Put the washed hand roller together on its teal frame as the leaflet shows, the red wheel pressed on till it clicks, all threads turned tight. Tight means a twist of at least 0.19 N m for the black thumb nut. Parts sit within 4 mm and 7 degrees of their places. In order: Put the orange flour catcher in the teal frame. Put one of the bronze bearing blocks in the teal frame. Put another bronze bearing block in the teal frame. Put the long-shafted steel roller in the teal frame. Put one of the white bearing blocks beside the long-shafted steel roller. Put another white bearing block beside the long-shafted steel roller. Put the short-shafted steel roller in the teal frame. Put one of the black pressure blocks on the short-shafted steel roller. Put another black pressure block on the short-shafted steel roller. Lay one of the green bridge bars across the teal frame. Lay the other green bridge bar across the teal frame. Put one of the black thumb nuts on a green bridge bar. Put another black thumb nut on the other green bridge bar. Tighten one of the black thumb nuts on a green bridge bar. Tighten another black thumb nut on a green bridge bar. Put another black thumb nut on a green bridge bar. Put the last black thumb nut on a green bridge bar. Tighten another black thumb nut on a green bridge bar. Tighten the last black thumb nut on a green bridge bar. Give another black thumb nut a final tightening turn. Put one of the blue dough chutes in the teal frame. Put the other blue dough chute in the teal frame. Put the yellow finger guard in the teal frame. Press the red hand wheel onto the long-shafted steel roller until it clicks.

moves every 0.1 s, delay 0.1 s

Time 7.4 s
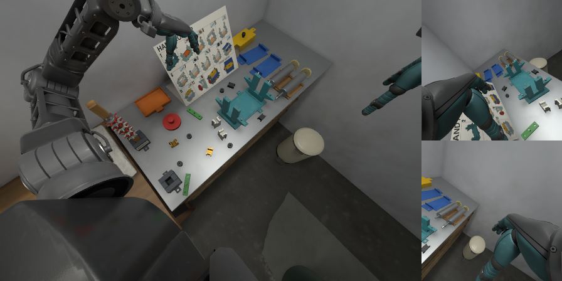C569 R599567303499600500574501567096t515488623i521606624m504606625r487607622e594548200 L478586355500600499425499433096t515512623i521394624m504394625r487393622e384584320 E548569

hold
R500501500
R499503500500500502500
R497508500501500505500
R495513500502500508500
R492517499502500511500e504508494
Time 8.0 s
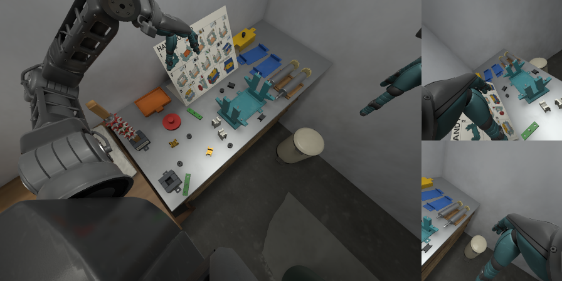C569 R598569303495600501574503567096t515488623i521606624m504606625r487607622e594551200 L478586355500600499425499433096t515512623i521394624m504394625r487393622e384584320 E548569

R489521499503500514500e505509492
R486525498503501518500e506514490
R483528497503502521500e507520487
R480528496504503524500e507521485
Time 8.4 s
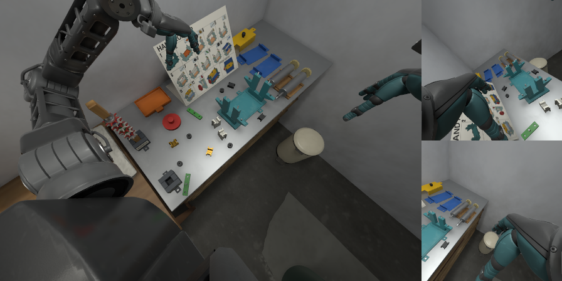C569 R593579302473596505573517566096t515488623i521606624m504606625r487607622e597556196 L478586355500600499425499433096t515512623i521394624m504394625r487393622e384584320 E548569

R478528494504504528500e507521482
R476528492503505531500e507526481
R475524491503507534500e506525478
R474522489502509537500e505526475
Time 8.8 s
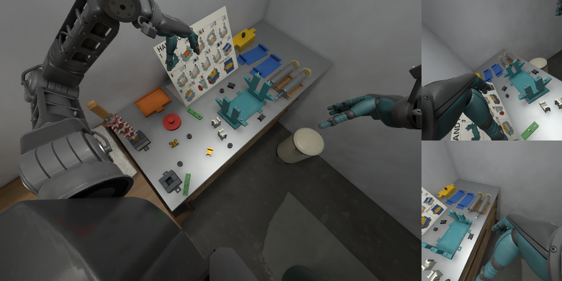C569 R583588300442581511566539564096t515488623i521606624m504606625r487607622e599564190 L478586355500600499425499433096t515512623i521394624m504394625r487393622e384584320 E548569

R476517488501512539500e503529475
R479512487500514541500e502527472
R483510486498516543500e500527469
R489507485496517545500e498527467
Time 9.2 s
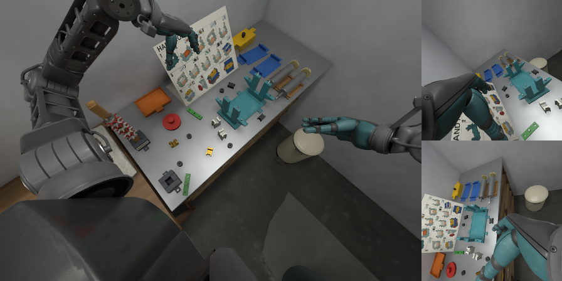C569 R570594295409531528542573554096t515488623i521606624m504606625r487607622e600577176 L478585355500600499425499433096t515512623i521394624m504394625r487393622e384584320 E548569

R495504485494519547500e496525466
R503504485492521549500e494524463
R511504484490522549500e493519464
R519509483488522550500e491517462
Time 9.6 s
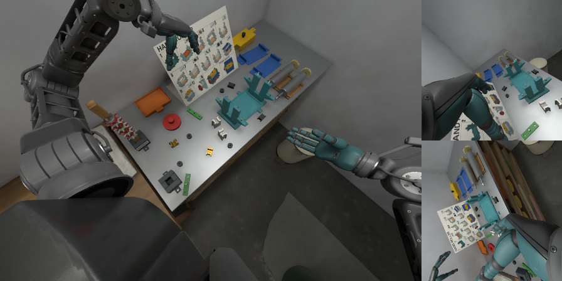C569 R570594290420474554496592539096t515488623i521606624m504606625r487607622e598587161 L478586355500600499425499433096t515512623i521394624m504394625r487393622e384584320 E548569

R525514482486523551500e489514462
R529521480483524551500e488511462
R532528477482524550500e487507462
R533536474481524550500e486504463
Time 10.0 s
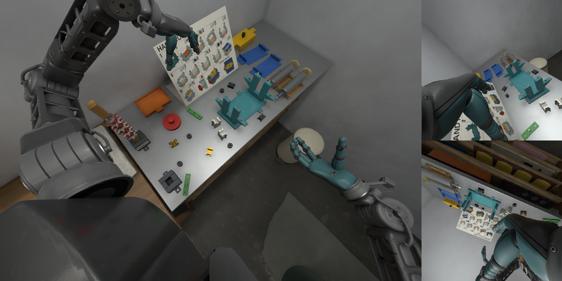C569 R581598285467449580450581531096t515488623i521606624m504606625r487607622e595591149 L478586355500600499425499433096t515512623i521394624m504394625r487393622e384584320 E548569

R532543470480524550500e486499465
R528550466480523549500e486496467
R523555462479523547500
R516558458478523546500
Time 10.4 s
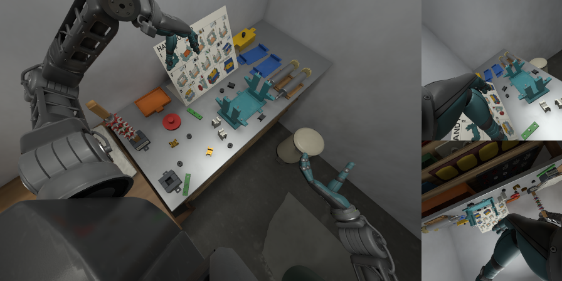C569 R597617273529474592416540537096t515488623i521606624m504606625r487607622e589591134 L478586355500600499425499433096t515512623i521394624m504394625r487393622e384584320 E548569

R508559454478523544500
R500558451479522542500
R493555449479521540500
R488551449479521538500
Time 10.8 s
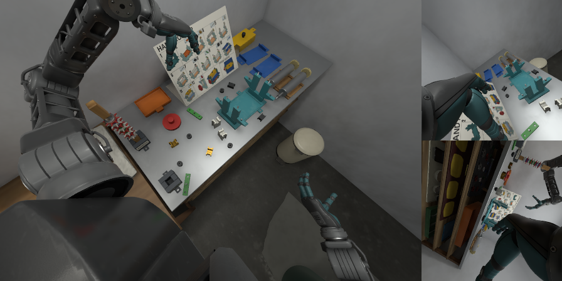C569 R602644253556531576420500559096t515488623i521606624m504606625r487607622e583587123 L478586355500600499425499433096t515512623i521394624m504394625r487393622e384584320 E548569

R482546449480520536500
R477540450481518533500
R474533452482517530500
R473527456483516527500
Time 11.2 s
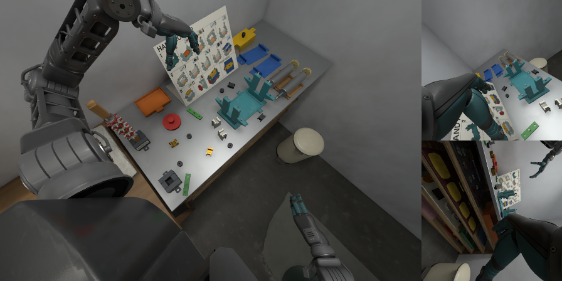C569 R593667227542581541449484584096t515488623i521606624m504606625r487607622e580577115 L478586355500600499425499433096t515512623i521394624m504394625r487393622e384584320 E548569

R472522460484514524500
R473517464485512521500
R475513469487510518500
R479510474489509516500
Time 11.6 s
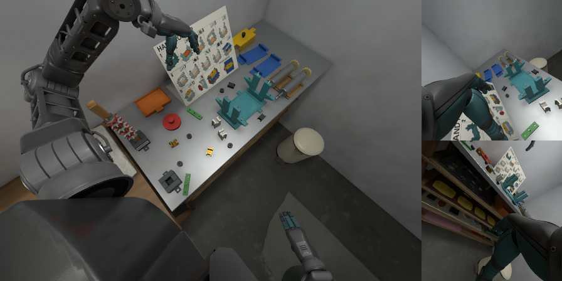C569 R582675212520596517469490595096t515488623i521606624m504606625r487607622e578573113 L478586355500600499425499433096t515512623i521394624m504394625r487393622e384584320 E548569

R483507480491507513500
R486504485493505509500
R490502490495504506500
R495501494
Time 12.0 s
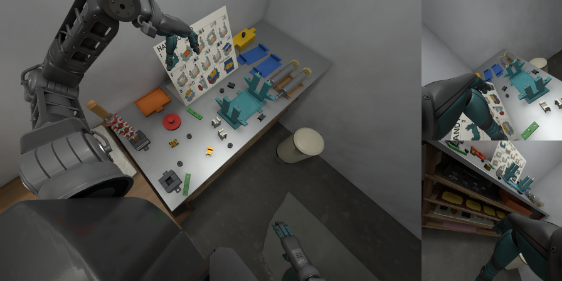C569 R573679201502600501481499598096t515488623i521606624m504606625r487607622e578569112 L478586355500600499425499433096t515512623i521394624m504394625r487393622e384584320 E548569

hold
hold
hold
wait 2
R500498501 L500498500
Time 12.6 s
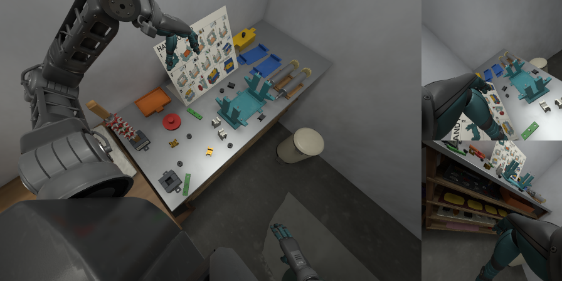C569 R572679200500600500483500598096t515488623i521606624m504606625r487607622e578569111 L478586355500600499425499433096t515512623i521394624m504394625r487393622e384584320 E548569

R500494501e500495500 L500494500e500494500
R500489500e500489500 L500489500e500489500
R500485500e500484500 L500485500e500484499
R500481500e500480500 L500481500e500480499
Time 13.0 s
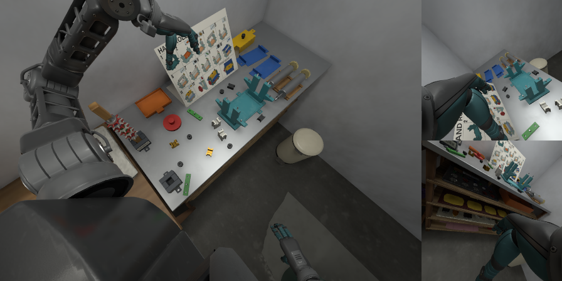C569 R572678200500600500483500598096t515488623i521606624m504606625r487607622e578570111 L478585355500600499425499433096t515512623i521394624m504394625r487393622e384584320 E548569

R501476500e500476500 L500476500e500476500
R500473500e500473499 L500472500e501474502
R500473500e500474499 L500473500e501475502
R499477500e500477500 L500477500e500477501
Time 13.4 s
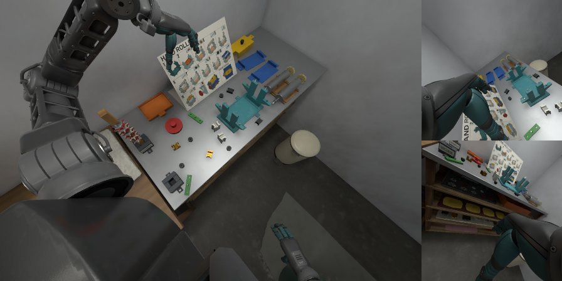C569 R572677200500600500483500598096t515488623i521606624m504606625r487607622e577569111 L478584355500600499425499433096t515512623i521394624m504394625r487393622e384584321 E548569

R500480500e500480500 L500481500e500480500
R500480499e500480500 L500481500e500481500
R501480500e500480500 L500480500e500481500
R500481500e500481500 L500480500e500480500
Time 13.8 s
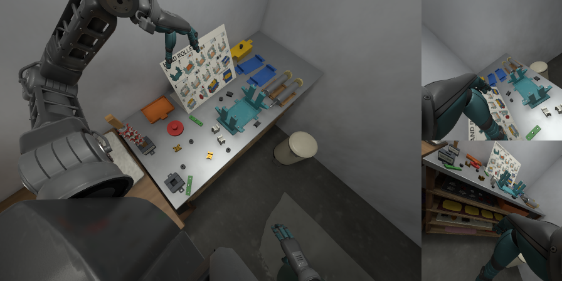C569 R572676200500600500483500598096t515488623i521606624m504606625r487607622e577568111 L478584355500600499425499433096t515512623i521394624m504394625r487393622e384583321 E548569

R500481500e500482500 L500481500e500481500
R500482500e500483500 L500483500e500482500
R500484500e500484500 L500484500e500484499
R500482500e500482500 L500481500e500481499
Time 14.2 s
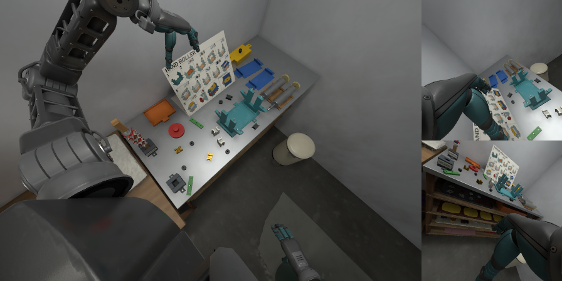C569 R572677200500600500483500598096t515488623i521606624m504606625r487607622e577568111 L478584355500600499425499433096t515512623i521394624m504394625r487393622e384583321 E548569

R500476500e500477500 L500476500e500477500
R500477500e500477500 L500477500e500477500
R499479500e500478500 L500479500e500478500
R500479500e500479500 L500479500e500479500
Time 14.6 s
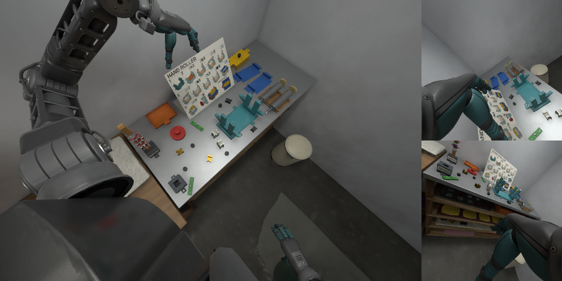C569 R572677200500600500483500598096t515488623i521606624m504606625r487607622e577569111 L478584355500600499425499433096t515512623i521394624m504394625r487393622e384584321 E548569

R500478500e500478500 L500478500e500479500
R500478500e500478500 L500478500e500478500
R500478500e500478500 L500478500e500478500
R500479500e500479500 L500479500e500478500
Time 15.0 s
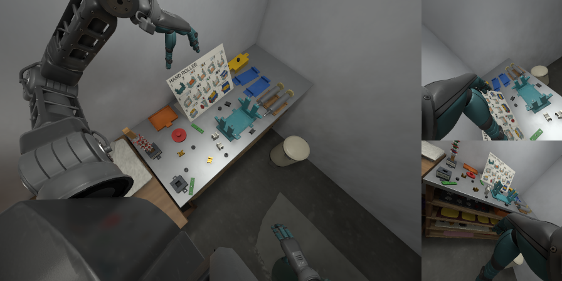C569 R572677200500600500483500598096t515488623i521606624m504606625r487607622e577569111 L478584355500600499425499433096t515512623i521394624m504394625r487393622e384584321 E548569

R500479500e500479500 L500479500e500479500
R500480500e500479500 L500480500e500479500
R500480500e500480500 L500480500e500480500
R500483500e501483501 L500483500e500483499
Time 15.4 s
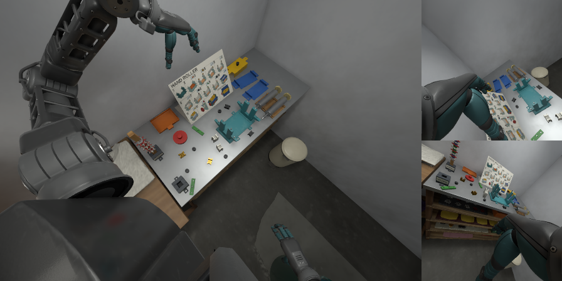C569 R572677200500600500483500598096t515488623i521606624m504606625r487607622e577569111 L478584355500600499425499433096t515512623i521394624m504394625r487393622e384584321 E548569

R500488500e501487501 L500488500e500486498
R500493500e501492501 L500493500e499491498
hold
L500499500
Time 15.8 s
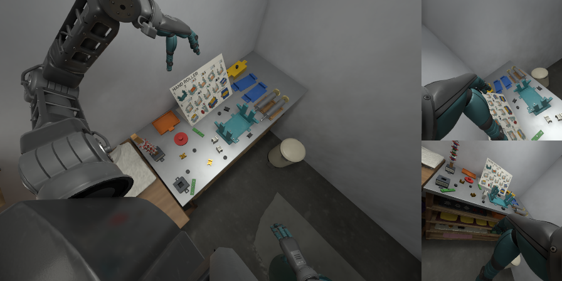C569 R572679200500600500483500598096t515488623i521606624m504606625r487607622e578570112 L478586355500600499425499433096t515512623i521394624m504394625r487393622e384584320 E548569

hold
hold
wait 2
B500500497
B501500492
